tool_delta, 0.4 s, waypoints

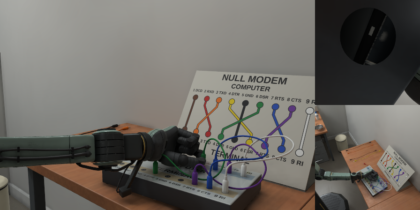R 124 261 741, 97 23 -7, 9 -9 99, 1, tips 22 41 128, 26 68 130, 8 54 76, -14 51 67. Base. Camera 326, 0 17 99, 100 0 0

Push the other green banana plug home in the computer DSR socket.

R497501499499499500508t500496501i498508501m500498511r500498509 B500500500
